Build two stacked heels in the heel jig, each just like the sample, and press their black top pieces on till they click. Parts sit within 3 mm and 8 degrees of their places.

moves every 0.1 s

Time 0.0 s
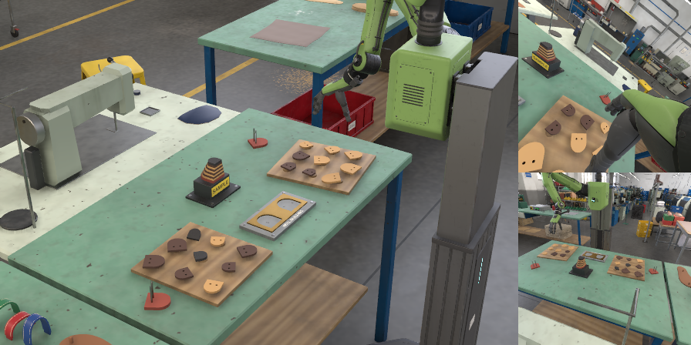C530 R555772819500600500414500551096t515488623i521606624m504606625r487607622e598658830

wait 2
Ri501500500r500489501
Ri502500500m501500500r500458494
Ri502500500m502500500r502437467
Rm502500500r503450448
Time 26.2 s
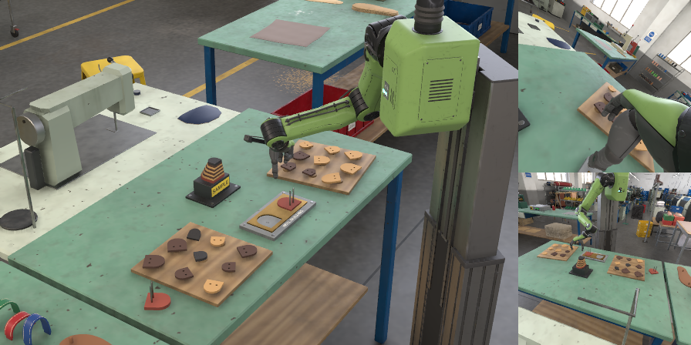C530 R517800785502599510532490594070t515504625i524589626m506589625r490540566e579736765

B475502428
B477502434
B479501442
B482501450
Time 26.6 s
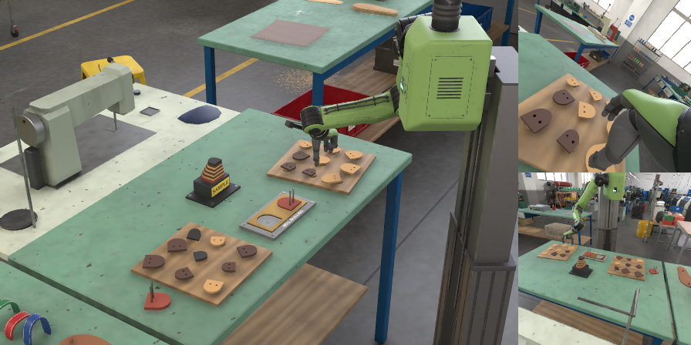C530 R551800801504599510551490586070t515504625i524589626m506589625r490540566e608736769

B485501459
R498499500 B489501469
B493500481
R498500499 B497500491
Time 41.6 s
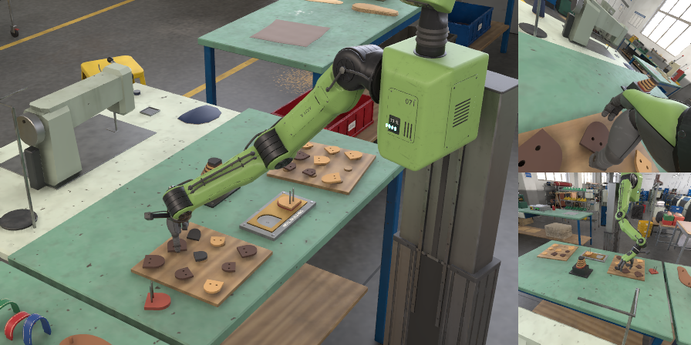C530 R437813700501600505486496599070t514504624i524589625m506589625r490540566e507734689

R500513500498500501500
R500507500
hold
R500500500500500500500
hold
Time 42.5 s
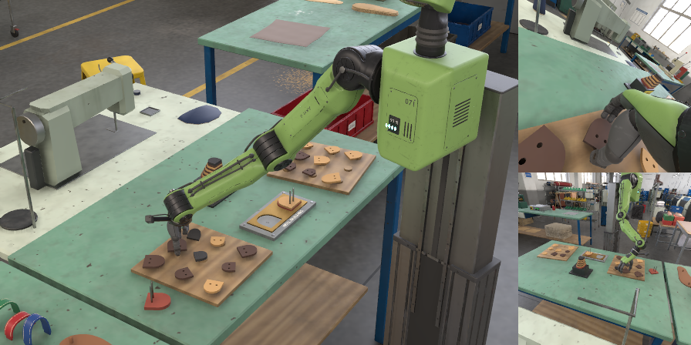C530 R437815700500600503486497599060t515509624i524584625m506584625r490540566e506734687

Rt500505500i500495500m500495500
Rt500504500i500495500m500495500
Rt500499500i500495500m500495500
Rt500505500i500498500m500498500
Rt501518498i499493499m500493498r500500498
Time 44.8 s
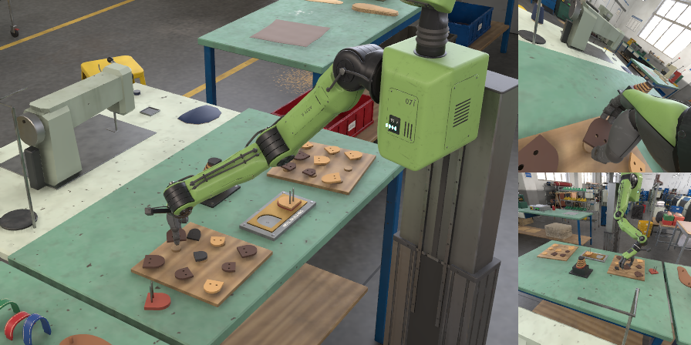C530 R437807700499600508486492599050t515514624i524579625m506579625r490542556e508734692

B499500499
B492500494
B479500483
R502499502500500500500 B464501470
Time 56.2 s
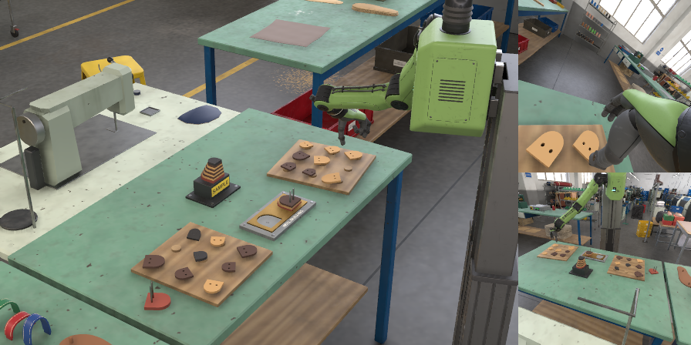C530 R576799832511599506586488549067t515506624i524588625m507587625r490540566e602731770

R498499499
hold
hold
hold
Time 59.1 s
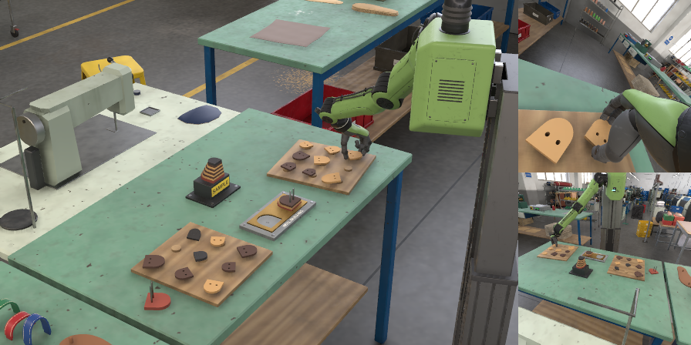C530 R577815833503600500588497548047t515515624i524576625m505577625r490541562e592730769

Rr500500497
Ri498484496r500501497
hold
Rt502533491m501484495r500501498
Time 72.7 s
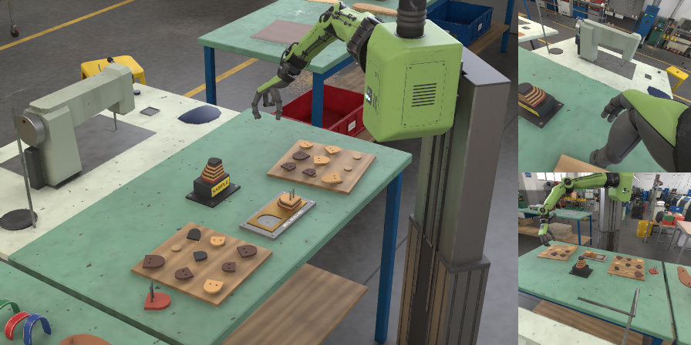C530 R506778830499594465416518551062t515508624i524585625m506585625r490540566e557684788

R557521509497510492500
R553530504502510493500
R545536500508511493500
R530535499514509494500
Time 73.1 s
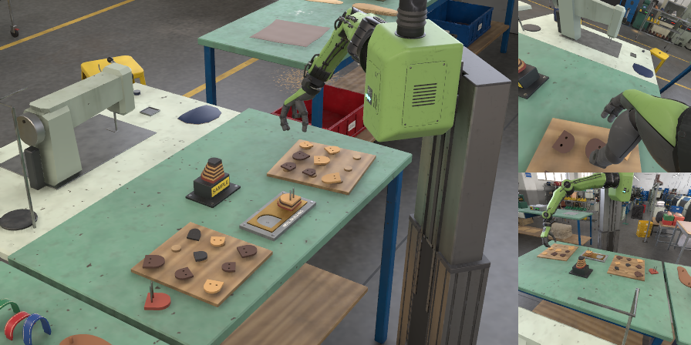C530 R528792832503596471427522565062t515508624i524585625m506585625r490540566e567687788

R516530498519507495500
R507527498521505497500
R504525498520504499500
R502523499513503501500
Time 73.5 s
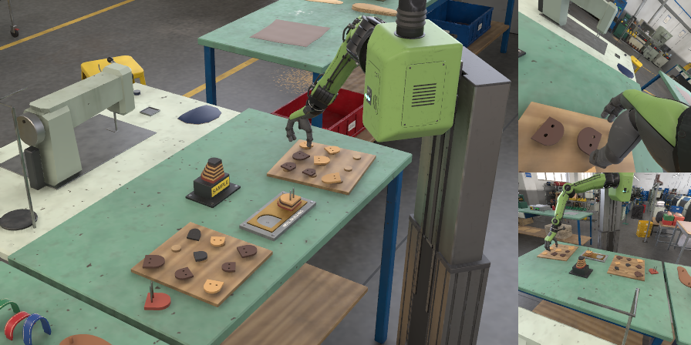C530 R531804832505600498433505574062t515508624i524585625m506585625r490540566e574693787

R501520499506501502500
R501513499
hold
hold
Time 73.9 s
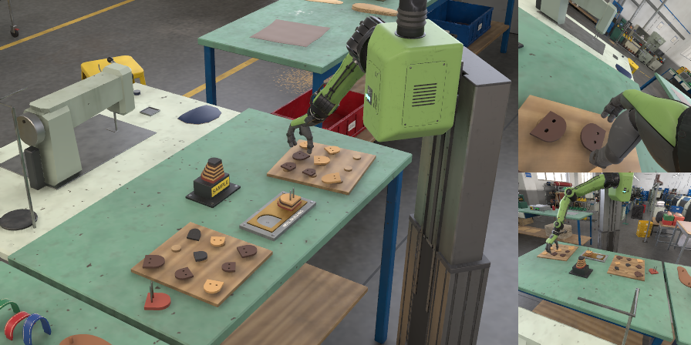C530 R531808832504600501433502574062t515508624i524585625m506585625r490540566e577701783

hold
hold
hold
R500508500500499502500
R500517500501499503500
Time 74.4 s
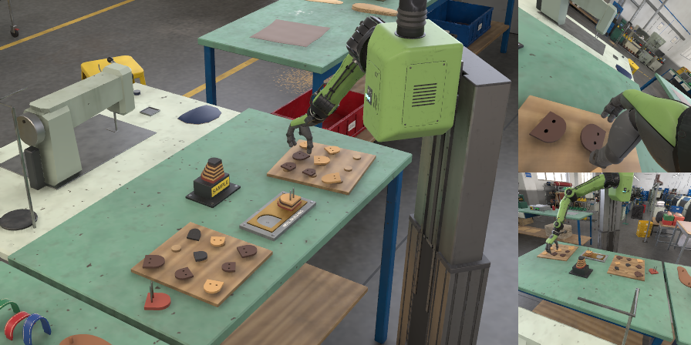C530 R531809832503600501432501574062t515508624i524585625m506585625r490540566e577703782

R501518499500499503500
R500514499500499503500
hold
R500502500
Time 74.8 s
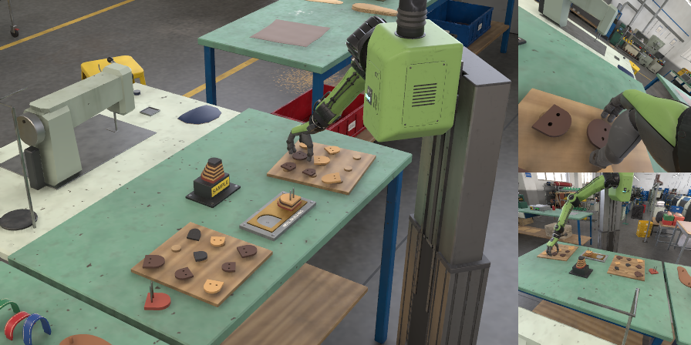C530 R531815832499600501432499573062t515508624i524585625m506585625r490540566e578711778

R500500500
hold
Rt500504500i500496500m500496500
Rt500505500i500495500m500495500
R500500499t500505500i500495500m500495500
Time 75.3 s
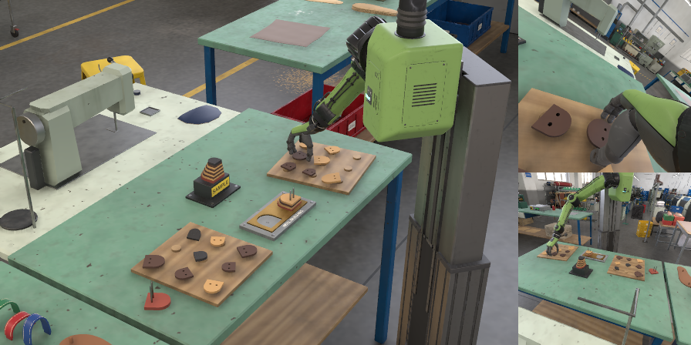C530 R531815832499600501432498573056t515511624i524582625m506582625r490540566e578712778

Rt500504500i500495500m500495500
Rt500504500i500495500m500495500
Rt500504500i500495500m500495500
Rt500504500i500495500m500495500
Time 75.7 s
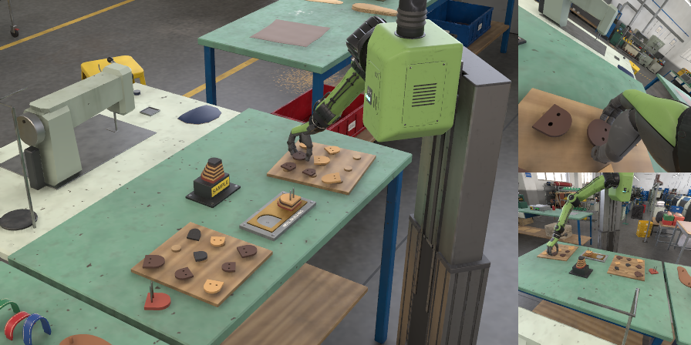C530 R531815832499600501432498573047t515515624i524576626m506576626r490540566e578712778

Rt499500500i500499500m500499500
Rt500512498i499495499m500495498r500500499
Rt502525495i499489498m500490497r500500497
Rt503533491i498485496m500485495
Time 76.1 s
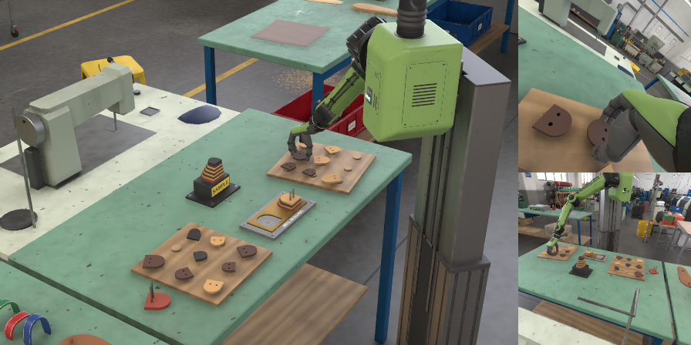C530 R531815832499600501432498573044t515516624i524575625m506575625r490540565e578712778

Rt503531492r500500497
R500497500500500500500t503532491i498483496m499483495r500500497
R500483501499500498500r500500497
R499471501498501496500r500500497
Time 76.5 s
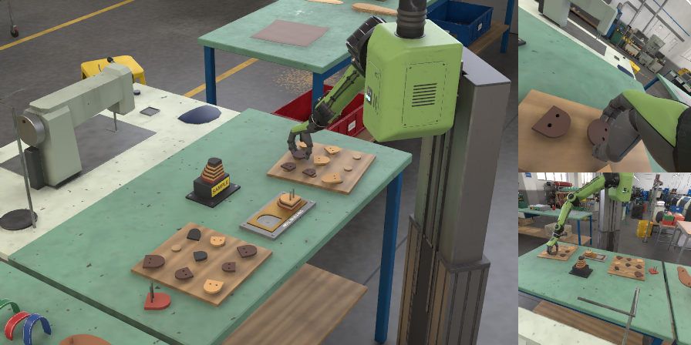C530 R531812832500600500432500573042t515517624i523574625m506574625r490540561e578708780

R499478499498501497500
Rr500501497
hold
hold
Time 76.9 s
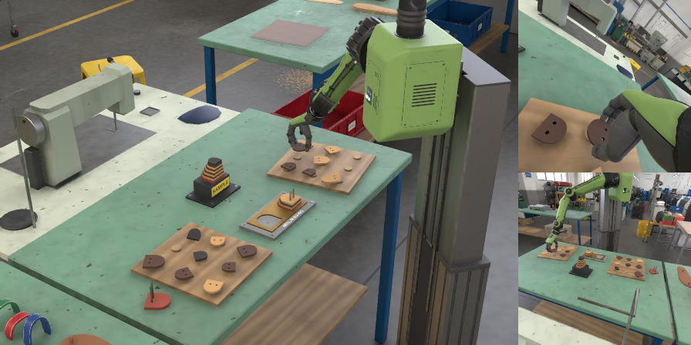C530 R531807832503600499432503574042t515517624i523574625m506574625r490541557e577700784

Rr500501499
B494500503
B483500509
Rt502532491r500501499 B471500515
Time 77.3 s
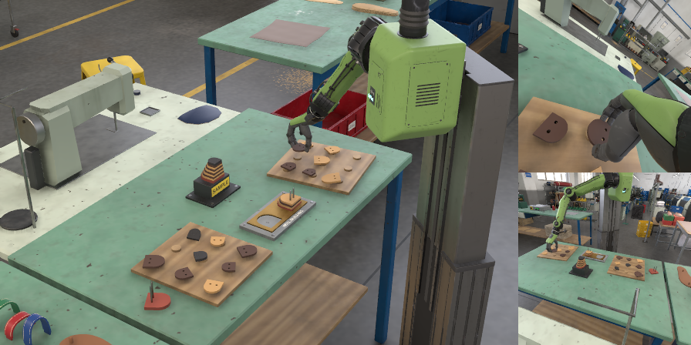C530 R531807832503600499431503572042t515517624i523574625m506574625r490542557e578700784

R504499501 B460499519
B450499524
R501499500 B443499528
R500500500500499500500 B438499531
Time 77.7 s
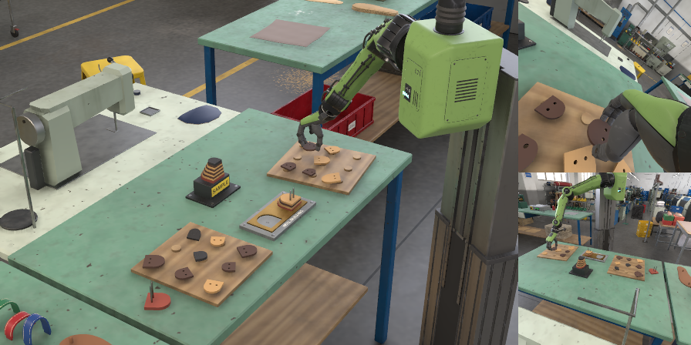C530 R541807833503600499425503566042t515517624i523574625m506574625r490543556e589700789

B436498534
R500500500 B435498535
B437498533
B441498531
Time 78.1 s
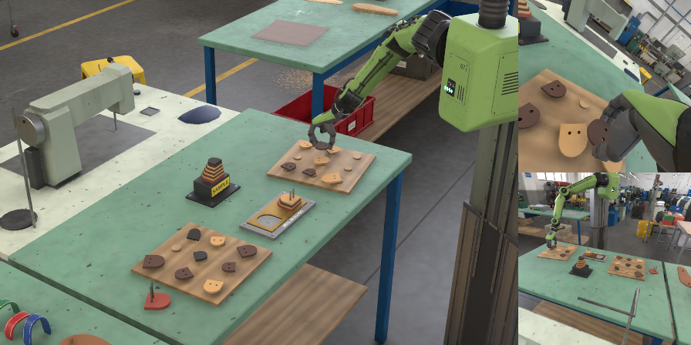C530 R551807834503600499418503558042t515517624i523574625m506574625r490543556e604700795

B448499528
B457499522
B468499517
R499500499 B479500511
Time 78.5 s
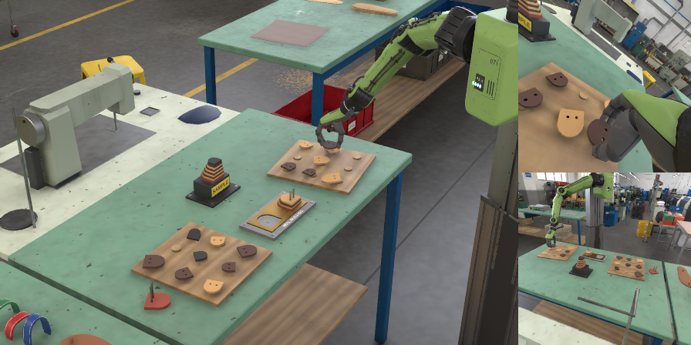C530 R557807836503600499415503552042t515517624i523574625m506574625r490543556e613700801

B491500504
hold
hold
hold
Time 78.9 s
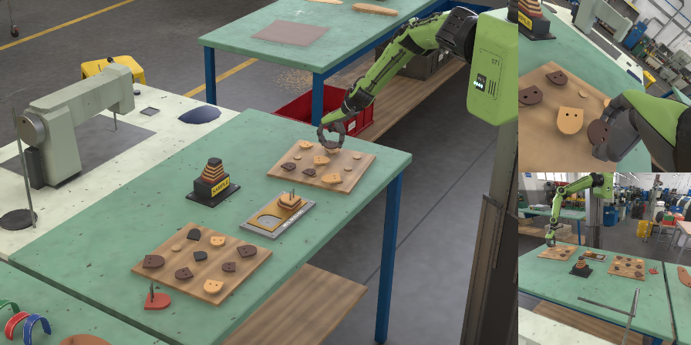C530 R557807836503600500415503552042t515517624i523574625m506574625r490543556e614700802

hold
hold
R499491500500501499500
R493482501499502498500
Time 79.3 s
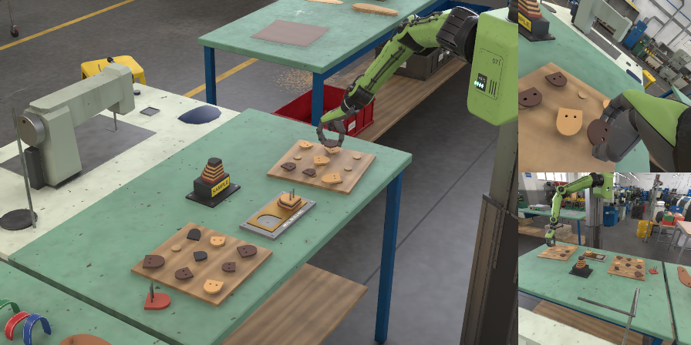C530 R557804836504600499415504553042t515517624i523574625m506574625r490543556e613698802

R477475504494505502500
R461473507489508509500
R449477507493513515500
R445485503500519518500
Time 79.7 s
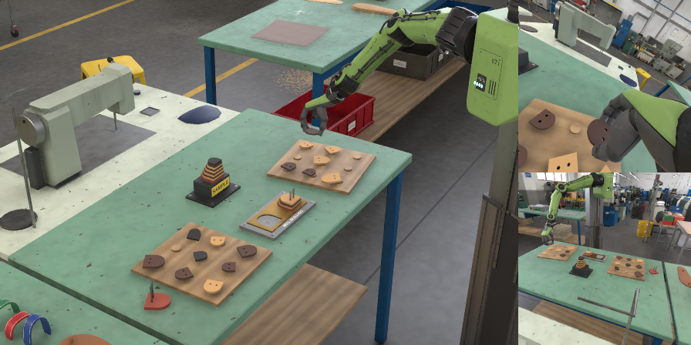C530 R538794838488599490424497565042t515517624i523574625m506574625r490543556e605693802

R451494496504524519500
R458499488505528517500
R463501480504530515500
R467501471501532513500
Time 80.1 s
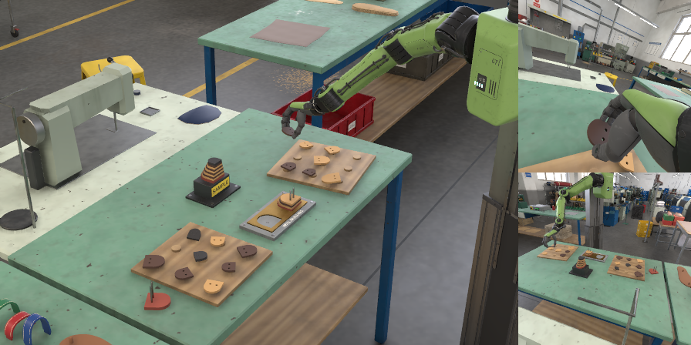C530 R521794833464593506460478589042t515517624i523574625m506574625r490543556e604705797

R472501460498532511500
R477499450496532508500
R484499442494530504500
R490499437492528501500
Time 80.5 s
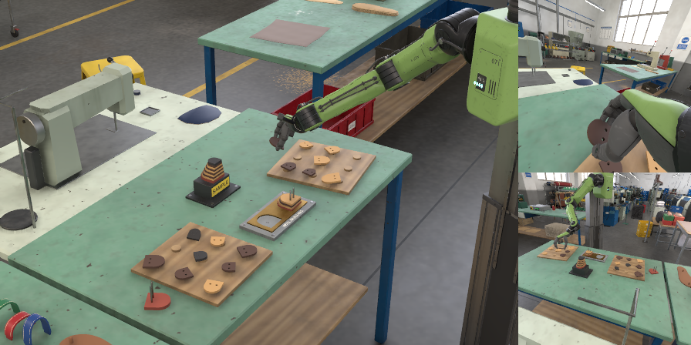C530 R511794811460590517507484598042t515517624i523574625m506574625r490543556e597721783

R495499435491524499500
R499499435490521496500
R504501436490519493500
R509503437491517490500
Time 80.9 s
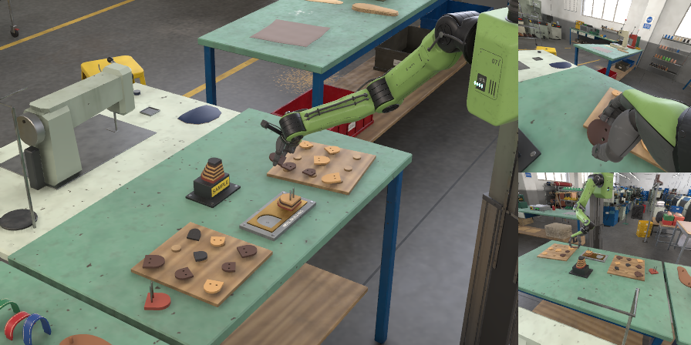C530 R512794783472595515537496593042t515517624i523574625m506574625r490543556e588731767

R514505438491515487500
R516507441491514484500
R515510449492512483500
R512512459493509485500
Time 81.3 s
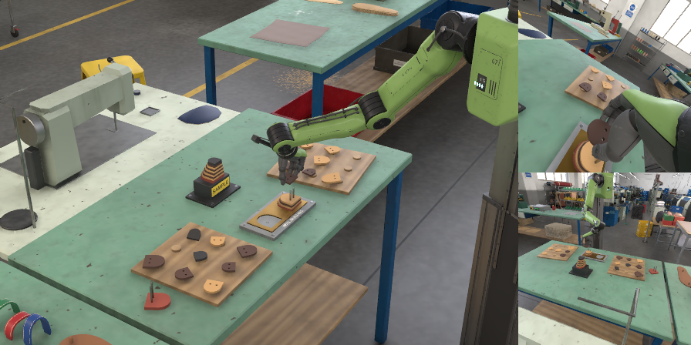C530 R519797759495600506554497584042t515517624i523574625m506574625r490543556e580736749

R507512477496505491500
R503509493498502496500
R501505501
hold
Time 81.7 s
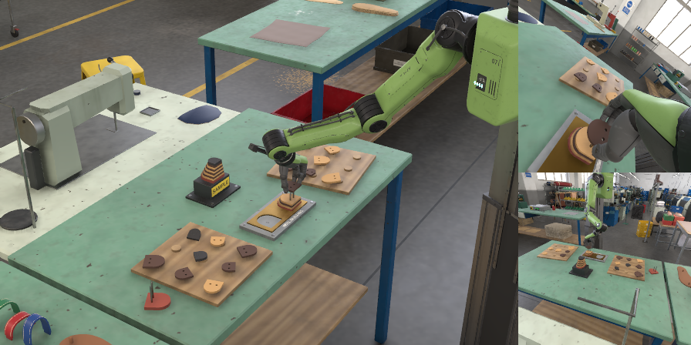C530 R520800755502600503556496583042t515517624i523574625m506574625r490543556e576735742

hold
R500500499
hold
R499501500500499501500
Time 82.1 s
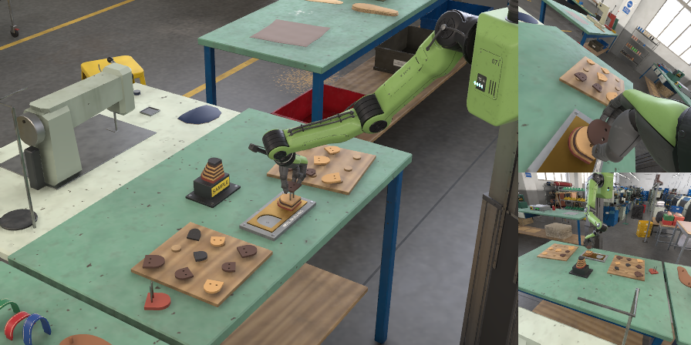C530 R520800755501600503556497583042t515517624i523574625m506574625r490543556e576735742

R498502501500499502500
R499502501
R500502500
R500503499
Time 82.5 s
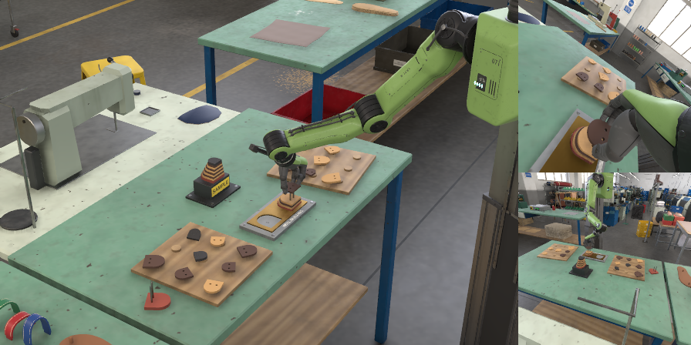C530 R520801755500600503555498583042t515517624i523574625m506574625r490543556e577736743

R500503499499500500500
R500503500
R500503500
R500503500
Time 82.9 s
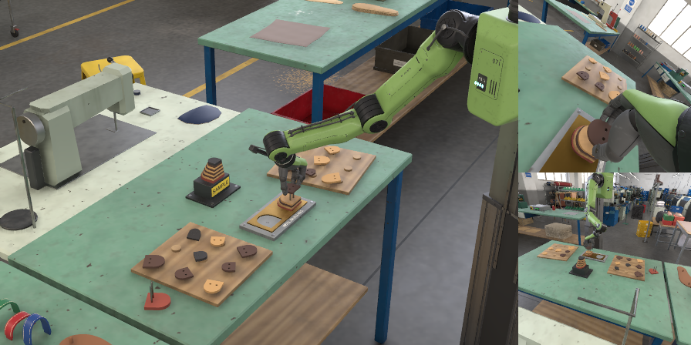C530 R520802755500600502555498583042t515517624i523574625m506574625r490543556e576735742

hold
hold
R501500500
R501498500
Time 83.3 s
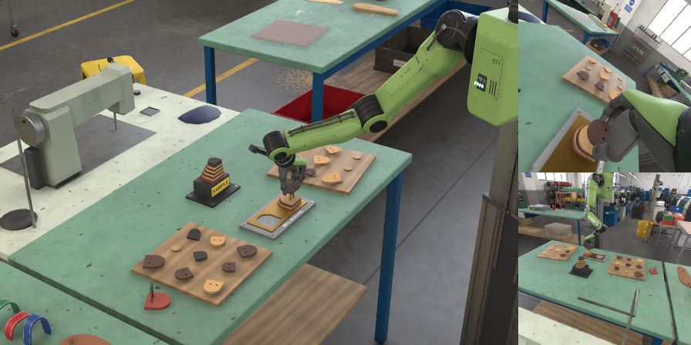C530 R520802755500600502555498583042t515517624i523574625m506574625r490543556e576735742

R501496501501500500500
R500494501
R500497500
R501500500
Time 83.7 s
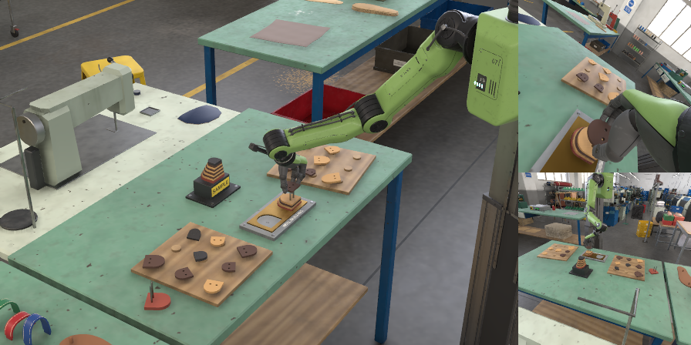C530 R520800755500600503555498583042t515517624i523574625m506574625r490543556e577736743

hold
hold
hold
R500501500500501499500
R500502500
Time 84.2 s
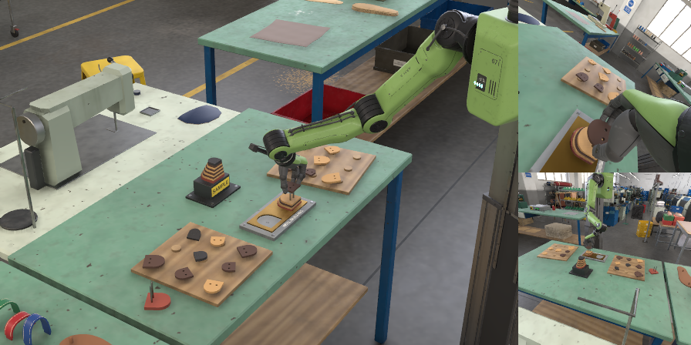C530 R520801755500600503556497583042t515517624i523574625m506574625r490543556e576735742

R500503500
R500504500
R500504500500500500500
R500503500
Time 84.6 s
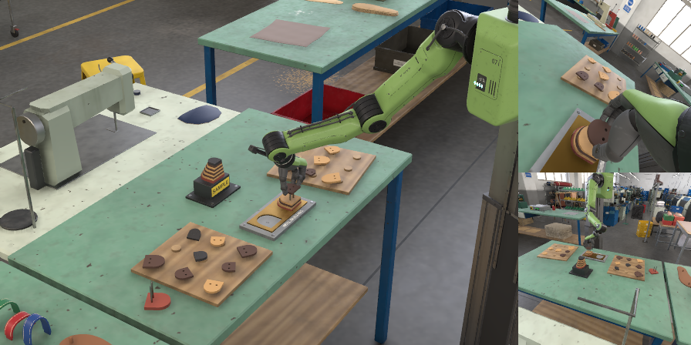C530 R520802755500600503556498583042t515517624i523574625m506574625r490543556e576735742

R500501500500500500500
hold
hold
R500508500499500500500
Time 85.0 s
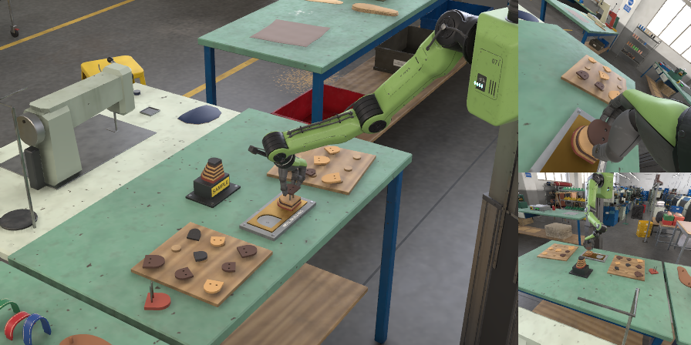C530 R520803755500600502556498583042t515517624i523574625m506574625r490543556e576735742

R501515500498499500500
R501517500498499501500
R500514500
R500508500499500501500
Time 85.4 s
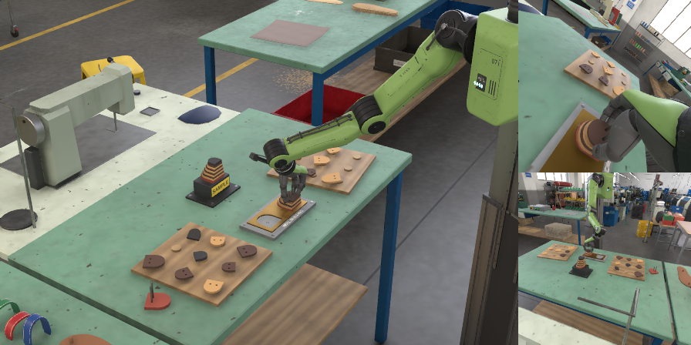C530 R520810755500600500556500583042t515517624i523574625m506574625r490543556e575735740

hold
Ri499484497
R500501500
hold
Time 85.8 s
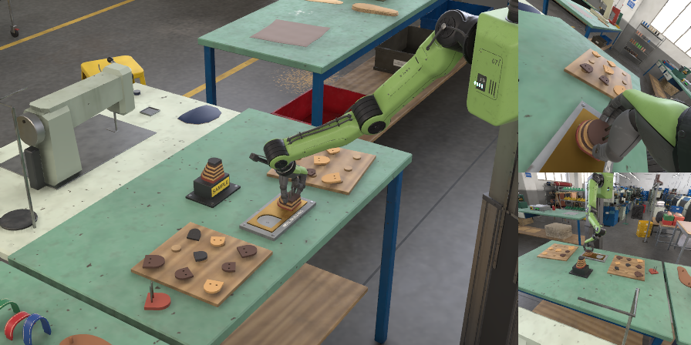C530 R520810755499600500555501583042t515517624i524574625m506575625r490543556e575735740

Rt502525495i499488498m499488497
Rt500509499i500496499m500496499
R500499500t500499500i500501500m500501500
Rt500498500i500502500m500502500
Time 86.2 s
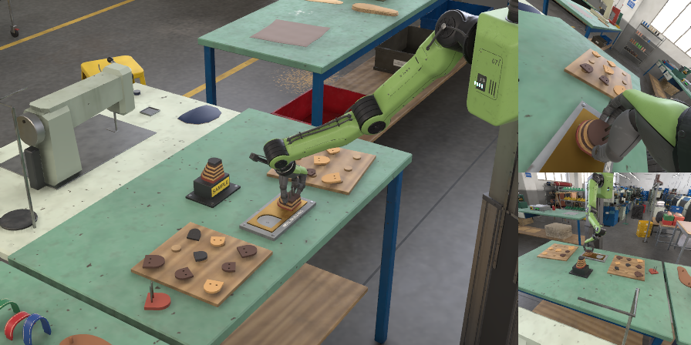C530 R520810755499600500555501583046t515515624i524576625m506576625r490543556e575735740

Rt500497500i500503500m500503500
Rt500497500i500504500m500504500
R500499500t500492500i500509500m500508500r500498504
R500494500t500494500i499507500r500499505
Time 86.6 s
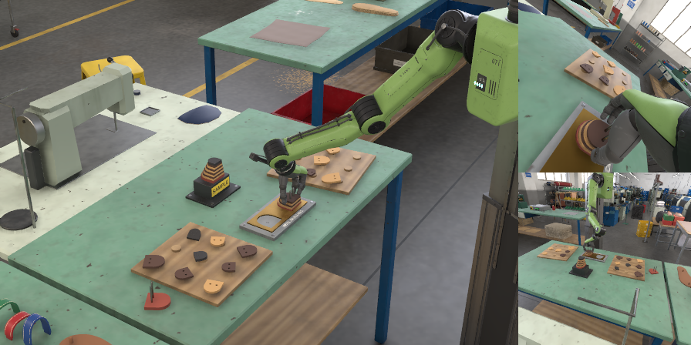C530 R520809755499600500555500583058t515509625i524583626m506582625r490541558e575735740

R500487500501499499500t500497500r500499505
R500472503503498499500i500501500r500499506
R500461510504496499500r500499505
R501469526505488501500
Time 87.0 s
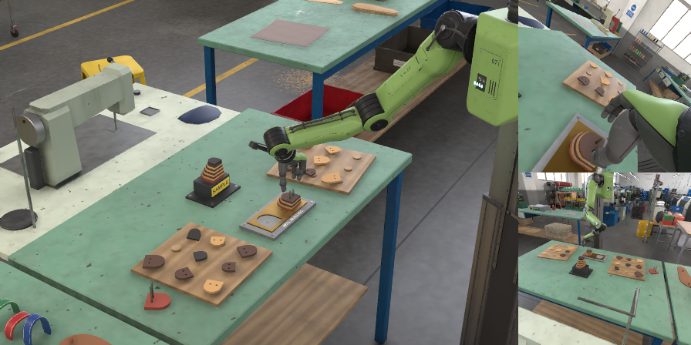C530 R519797759500600505551496586062t515508624i524585626m506585625r490540565e577735745

R501483542505480502500
R500496551505478499500r500500501
R499504551504480495500
R499511536502486495500
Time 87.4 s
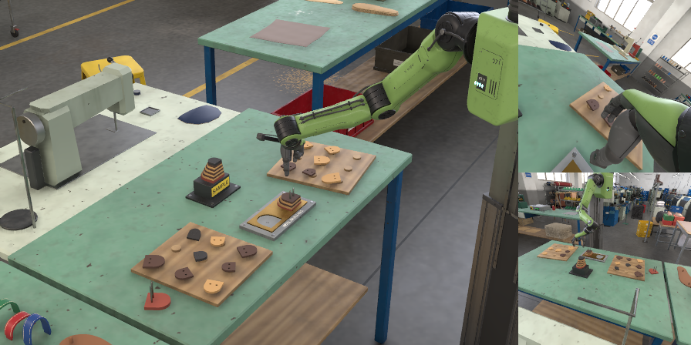C530 R520796780501599511522489597062t515508624i524585626m506585625r490540566e584734760

R499513520500492497500
R500509508500496499500
hold
hold
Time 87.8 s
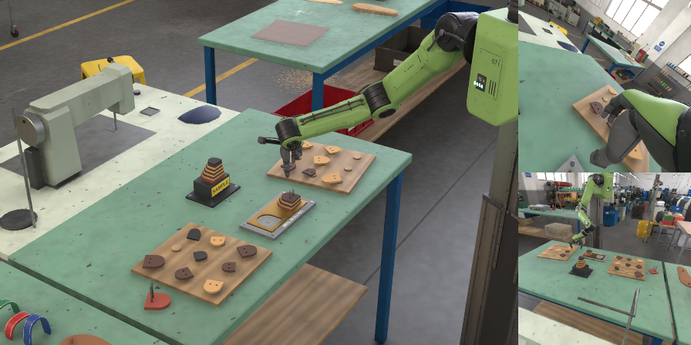C530 R519799783502599511517489598062t515508624i524585626m506585625r490540566e585733761

hold
B500500498
B503500492
B508500481
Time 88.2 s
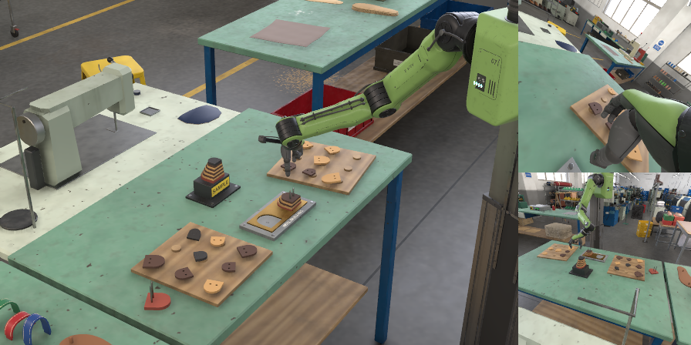C530 R520799785502599511519489598062t515508624i524585626m506585625r490540566e585733762

B515500468
B520499456
R499501500 B525499445
B529498437
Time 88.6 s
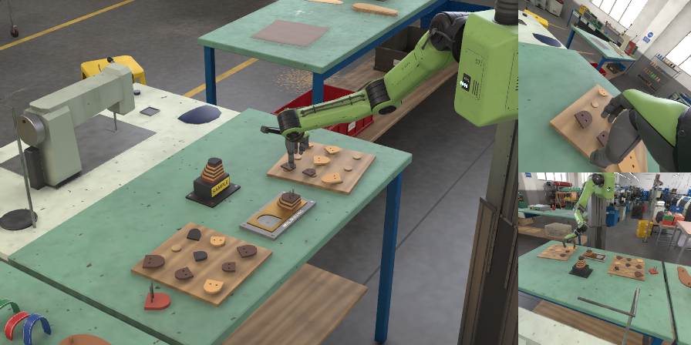C530 R526799800504599511532489594062t515508624i524585626m506585625r490540566e587733767

B532498430
R500500501 B533498426
B534498425
B534497424
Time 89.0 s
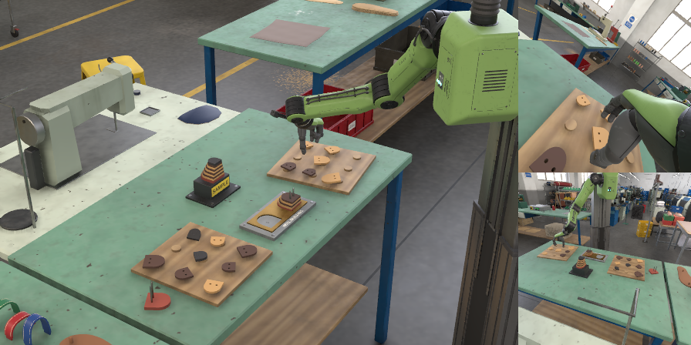C530 R539799822506599510552489585062t515508624i524585626m506585625r490540566e592733776

B533498428
B530498436
B526498443
B521499452
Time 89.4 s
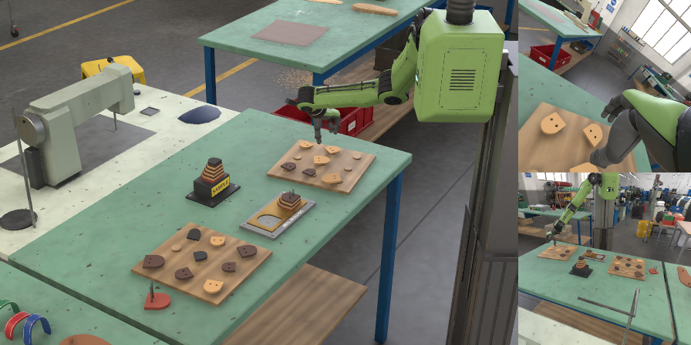C530 R555799838508599508568489573062t515508624i524585626m506585625r490540566e598733784

R501499499 B516499465
B511499478
R500499499 B505499490
R499499499
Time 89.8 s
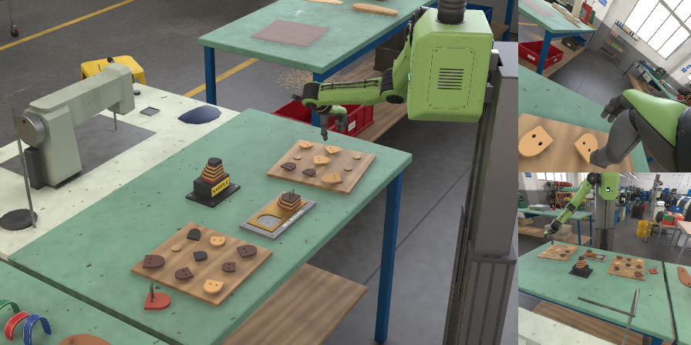C530 R559799842508599508571489569062t515508624i524585626m506585625r490540566e600733786

hold
R501499499
hold
hold
